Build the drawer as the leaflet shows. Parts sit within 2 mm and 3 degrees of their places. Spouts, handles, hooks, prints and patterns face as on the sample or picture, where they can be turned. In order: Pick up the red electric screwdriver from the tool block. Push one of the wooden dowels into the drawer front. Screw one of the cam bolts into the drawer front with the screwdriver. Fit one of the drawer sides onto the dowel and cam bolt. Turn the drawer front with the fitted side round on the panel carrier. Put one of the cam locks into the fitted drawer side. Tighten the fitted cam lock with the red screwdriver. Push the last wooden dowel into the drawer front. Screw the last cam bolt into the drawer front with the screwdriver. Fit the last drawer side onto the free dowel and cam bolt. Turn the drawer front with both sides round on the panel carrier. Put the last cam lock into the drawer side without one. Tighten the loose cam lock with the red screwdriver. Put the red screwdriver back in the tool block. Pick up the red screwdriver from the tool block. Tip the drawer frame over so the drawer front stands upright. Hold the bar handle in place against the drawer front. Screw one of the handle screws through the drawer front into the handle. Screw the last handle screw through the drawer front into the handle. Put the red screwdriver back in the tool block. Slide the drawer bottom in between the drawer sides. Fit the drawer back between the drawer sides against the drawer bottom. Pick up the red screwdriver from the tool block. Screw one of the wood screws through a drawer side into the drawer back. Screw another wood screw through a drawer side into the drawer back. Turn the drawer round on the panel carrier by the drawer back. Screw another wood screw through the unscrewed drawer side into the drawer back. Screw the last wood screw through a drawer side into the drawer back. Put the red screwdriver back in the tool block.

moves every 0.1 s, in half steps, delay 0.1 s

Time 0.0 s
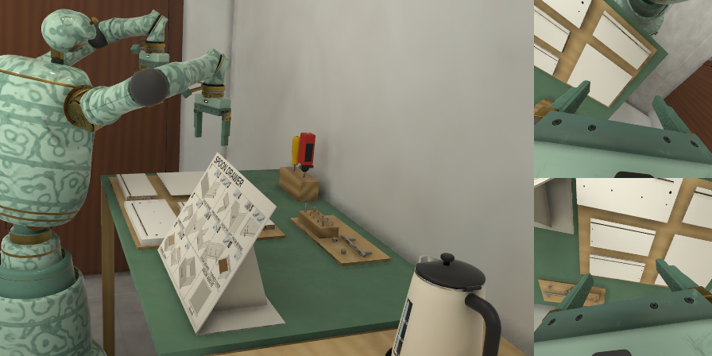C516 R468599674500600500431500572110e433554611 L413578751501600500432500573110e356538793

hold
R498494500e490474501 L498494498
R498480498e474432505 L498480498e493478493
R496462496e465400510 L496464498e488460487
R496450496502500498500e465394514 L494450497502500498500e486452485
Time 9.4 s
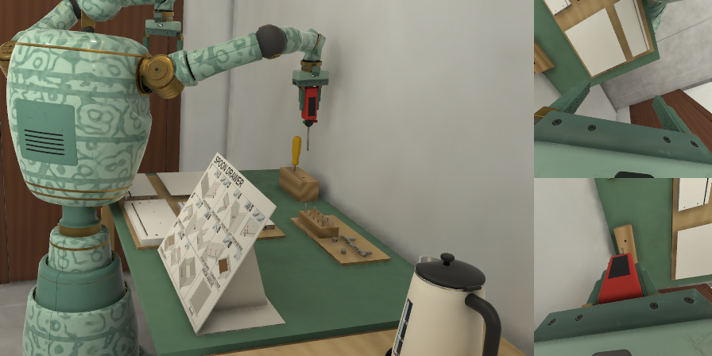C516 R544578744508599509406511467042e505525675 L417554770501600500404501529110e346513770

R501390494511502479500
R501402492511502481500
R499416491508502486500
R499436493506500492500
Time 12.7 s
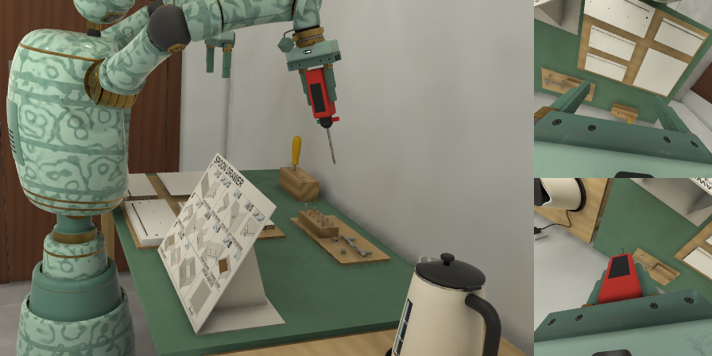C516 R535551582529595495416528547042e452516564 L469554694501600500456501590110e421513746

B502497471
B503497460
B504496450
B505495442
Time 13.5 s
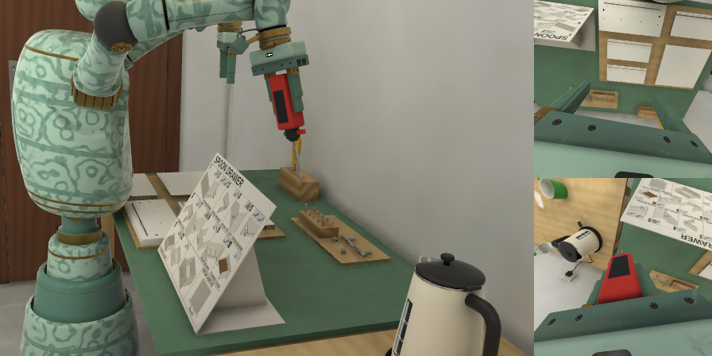C516 R508552535526596486434528569042e420516541 L478554661500600499484501599110e449513723

B506493421
B506493422
B506493423
B505493428
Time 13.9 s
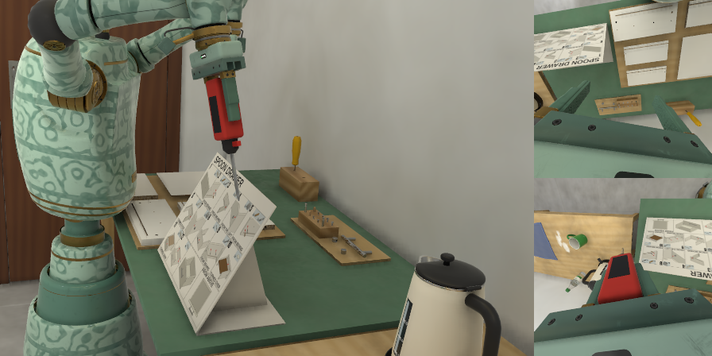C516 R481552508523596481449528581042e400516533 L478554638500600499505501600110e460513707

B505494433
B504495441
B504496448
B503496458
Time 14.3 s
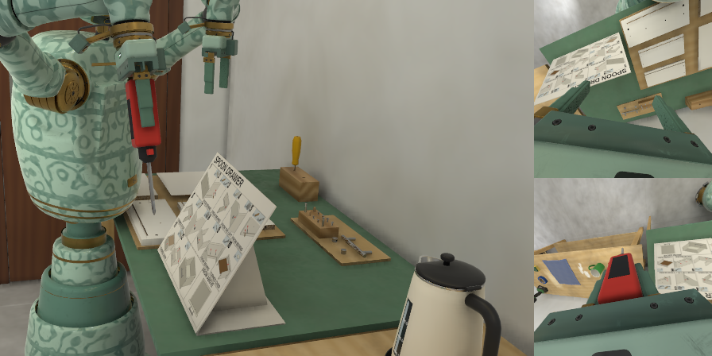C516 R447552486518596477469528591042e371516528 L472554613500600499527501596110e471513683

B503497468
B502498479
B501499490
hold
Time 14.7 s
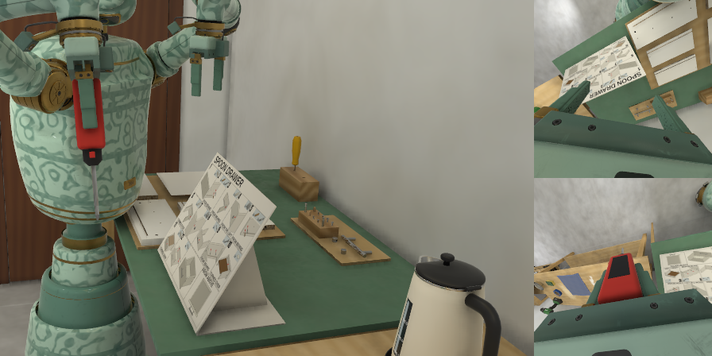C516 R432552479516596475477528593042e362516528 L468554604500600499535501594110e473513675

hold
hold
hold
hold
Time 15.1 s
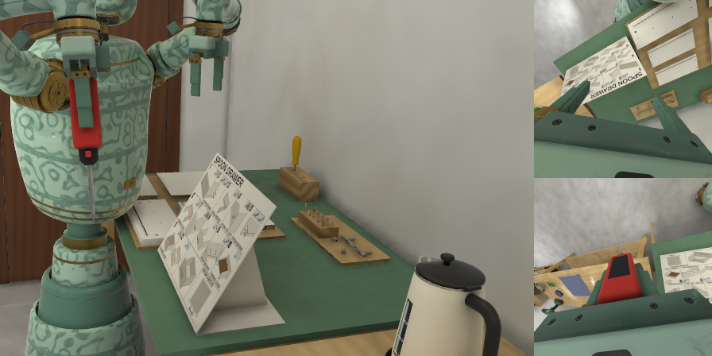C516 R432551480516596475476528593042e362516528 L469554604500600499535501594110e473513675

E510500
E531499
E561497
E592496
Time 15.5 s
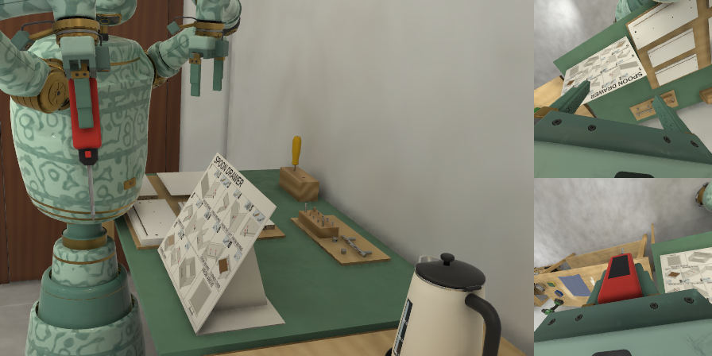C516 R432552480516596475476528593042e362516528 L469554604500600499535501594110e473513675

E620495
E642494
E656494
E663493
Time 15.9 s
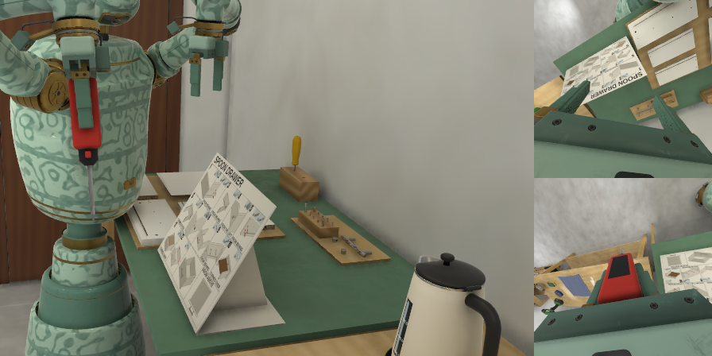C516 R432552480516596475476528593042e362516528 L469554604500600499535501594110e473513675

E661493
E651494
E633495
E608496
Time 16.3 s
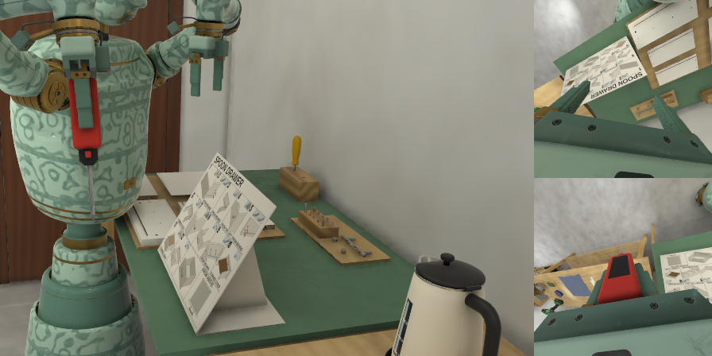C516 R432552480516596475476528593042e362516528 L469554604500600499535501594110e473513675

E578497
hold
hold
hold
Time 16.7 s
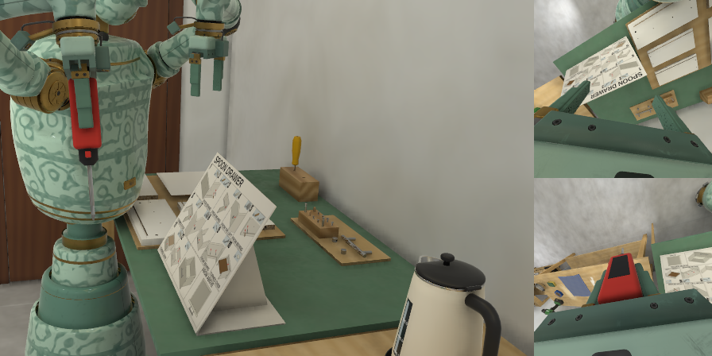C516 R432552480516596475476528593042e362516528 L469554604500600499535501594110e473513675

hold
hold
hold
hold
L512512513500504500500
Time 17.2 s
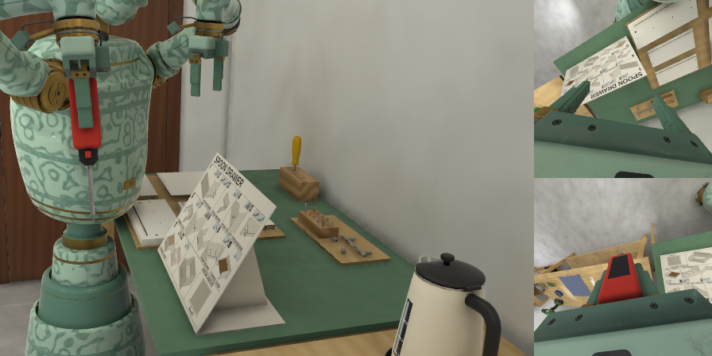C516 R432552480516596475476528593042e362516528 L469554604500600499535501594110e473513675

L526528527500508500500
L541544542500512500500
L551552550500516500500
L559560558500518500500
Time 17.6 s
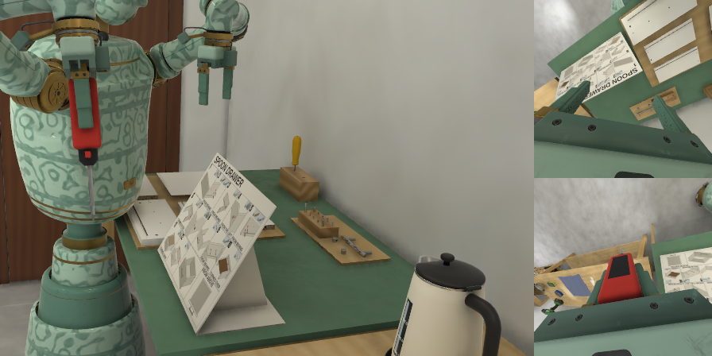C516 R432552480516596475476528593042e362516528 L475561610500600499542501591110e478517680

L562566561500520500500
L563568563502520501500
L563568563502520501500e537570560
L563568563500520500500
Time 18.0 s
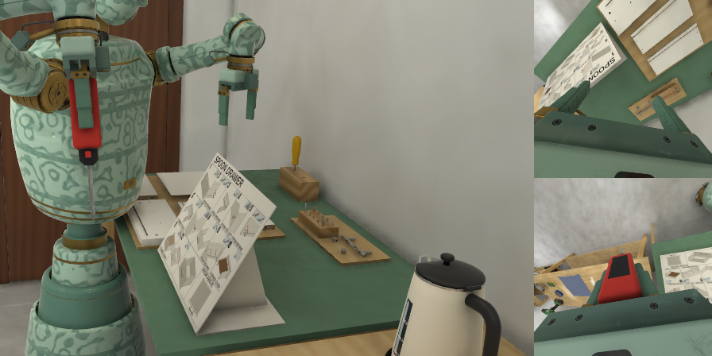C516 R432552480516596475476528593042e362516528 L491577625499600499556501583110e490533696

L564568562501520498500
L564568562501520498500
L564568562500520500460
L563568563500520500460
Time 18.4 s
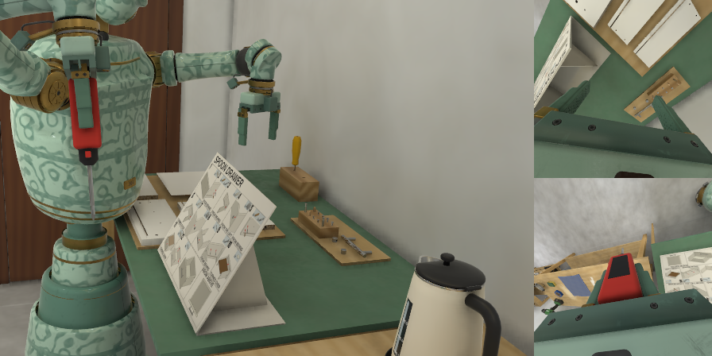C516 R432552480516596475476528593042e362516528 L503590636500600499567501575109e493544706

L563570563500520500460
L564568562501520498460e497566540
L564568562501520498467
L564568562500520500500
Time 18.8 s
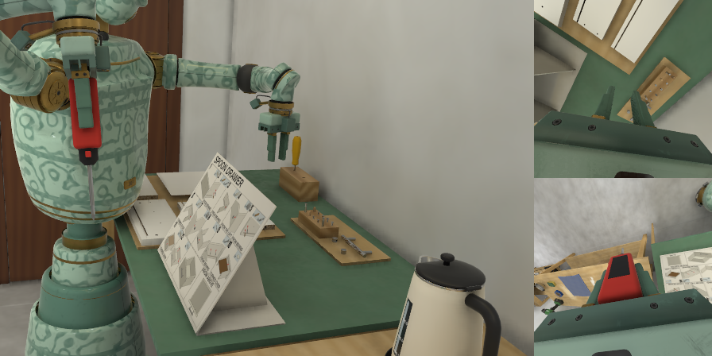C516 R432551480516596475476528593042e362516528 L517605649500600499577501564022e494558716

L564568562500520500500
L564568562501520498500
L564568562501520498500
L564568562501520498500
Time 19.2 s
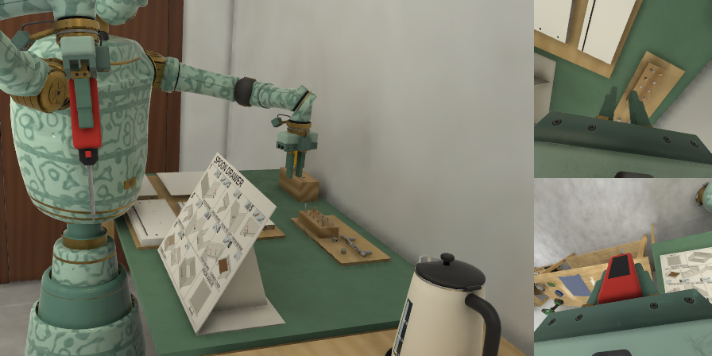C516 R432552480516596475476528593042e362516528 L531620663499600500586501551022e492569722

L563566559499520497500
L555558552498518499500
L548548542501514498500
L537538532501512498500
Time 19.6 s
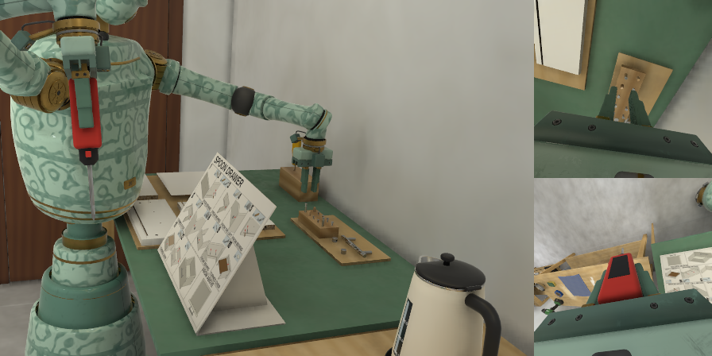C516 R432551480516596475476528593042e362516528 L544634675499600500592501539022e490577723

L526526521499508497500
L513512510
hold
hold
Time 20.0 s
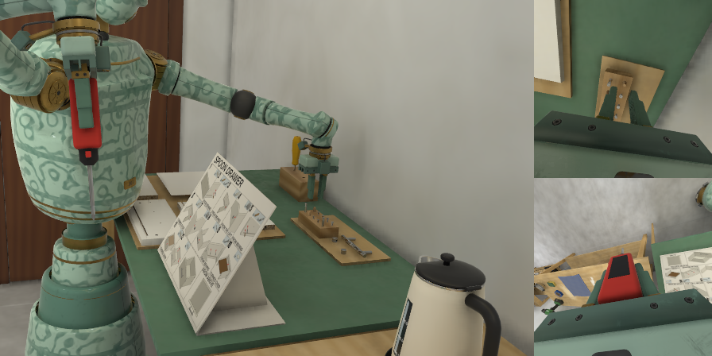C516 R432552480516596475476528593042e362516528 L549639679500600500594500534022e489579720

L500498500500500500500
hold
hold
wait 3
L497496501
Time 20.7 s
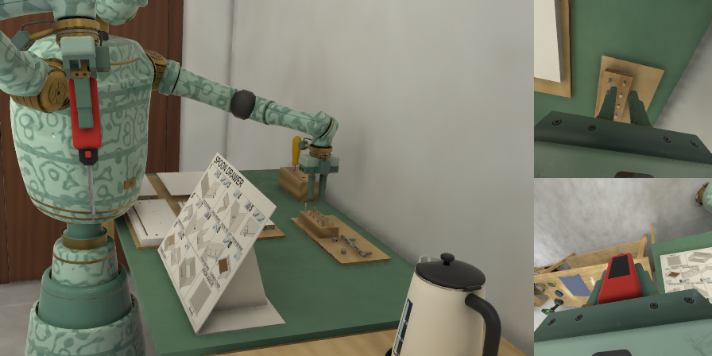C516 R432552480516596475476528593042e362516528 L549639679500600500594500534022e490579720

hold
hold
hold
L499514502
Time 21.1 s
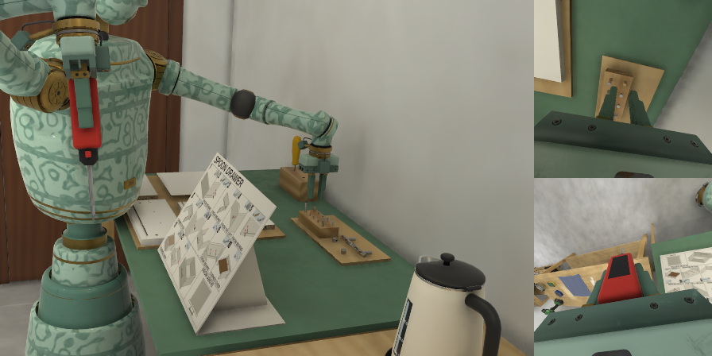C516 R432552480516596475476528593042e362516528 L548639679500600500594500534022e489579721

L501528503
L501536503
L500536504
L499532504
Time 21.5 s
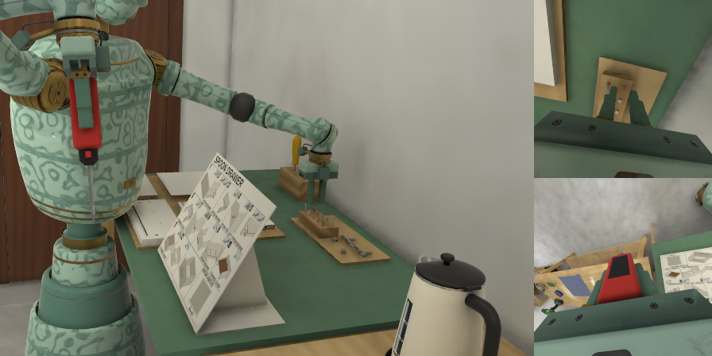C516 R432552480516596475476528593042e362516528 L549646680500600500594500534022e489582719

L499524504
L499512502
hold
hold
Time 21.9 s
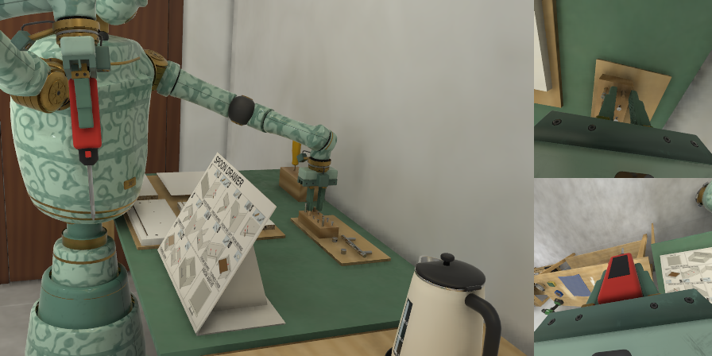C516 R432552480516596475476528593042e362516528 L549649680500600500594500534022e488583718

L500500500501500498478
hold
hold
hold
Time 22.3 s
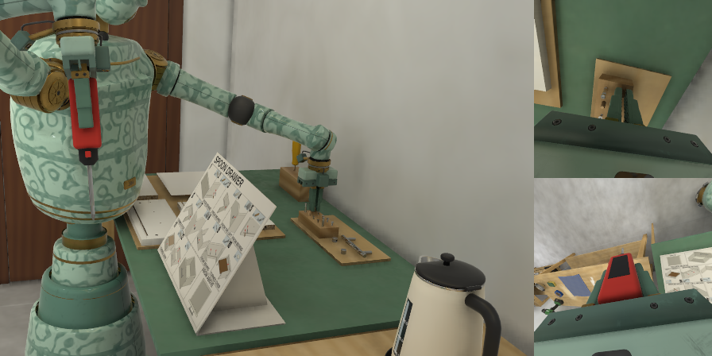C516 R432552480516596475476528593042e362516528 L549649680501600500594499534006e488583718

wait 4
L499500502
hold
hold
L499484502
L497464501
L494446498
L488442493
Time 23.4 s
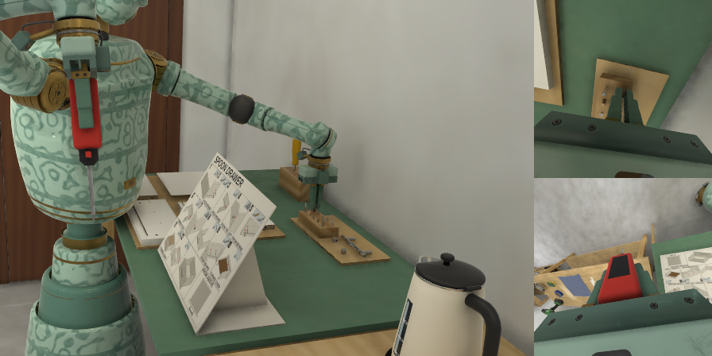C516 R433552480516596475476528593042e362516528 L549646680501600500594499534006e489582720

L464458484
L437480473
L429492472
L436498477
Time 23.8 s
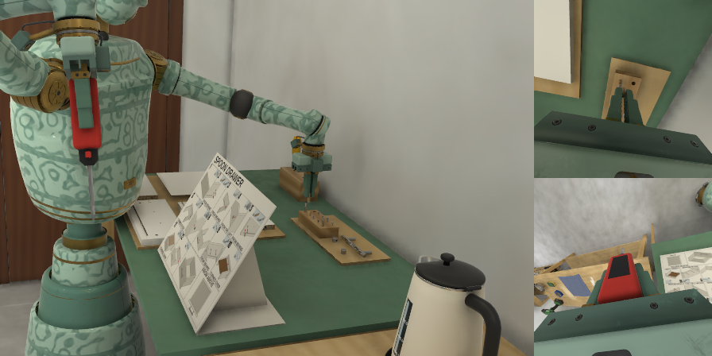C516 R432552480516596475476528593042e362516528 L541637677501600500594499534006e488580726

L451502483
L466502489499502502500
L481502493
hold
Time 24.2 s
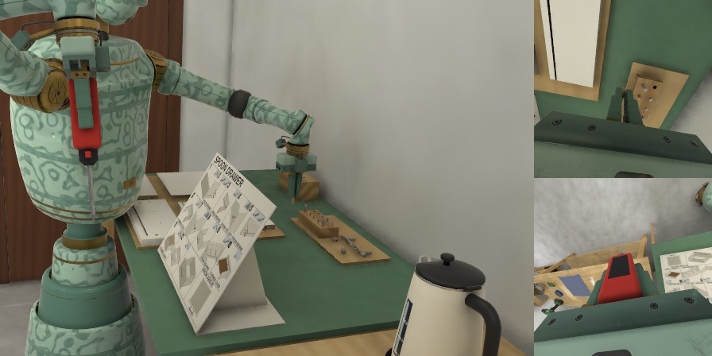C516 R432552480516596475476528593042e362516528 L531637673501600500594499534006e487581730

hold
hold
R497490501 L499492502
R497476503e498468510 L499478502e500474500
